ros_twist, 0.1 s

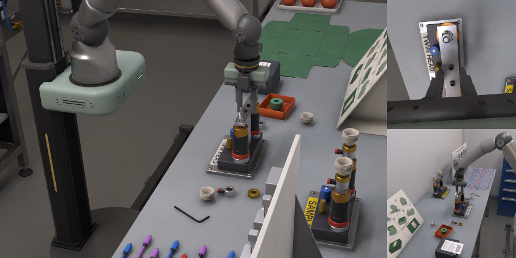R 565 -143 166, 0 0 -100, 100 0 0, 27. Base. Camera 940 -1644 999, -29 82 -50, 95 31 -4

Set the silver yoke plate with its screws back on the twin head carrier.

twist: {linear: {x: 0.000, y: 0.000, z: -0.016}, angular: {x: 0.00, y: 0.00, z: 0.00}}
gripper: {position: 0.002}
cmd_vel: {linear: {x: 0.000, y: 0.000}, angular: {z: 0.00}}
